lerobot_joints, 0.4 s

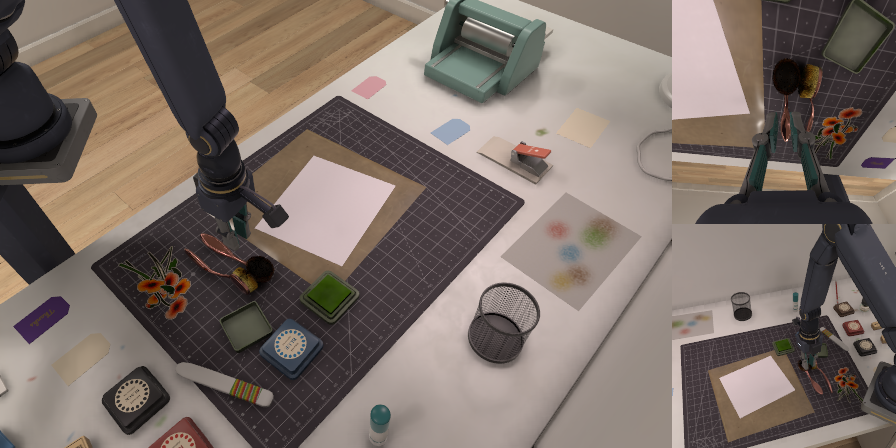R joints 16 43 -2 127 11 14 6, 400 -85 82, -6 4 -100, -55 -83 0, 16. Camera 569 -582 728, -1 62 -78, 100 -3 -3
{"j1.pos": 15.5, "j2.pos": 42.8, "j3.pos": -1.9, "j4.pos": 127.4, "j5.pos": 10.6, "j6.pos": 14.0, "j7.pos": 6.3, "grip.pos": 17}

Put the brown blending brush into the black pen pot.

{"j1.pos": 16.7, "j2.pos": 46.2, "j3.pos": -1.1, "j4.pos": 127.3, "j5.pos": 11.7, "j6.pos": 10.5, "j7.pos": 6.6, "grip.pos": 17}
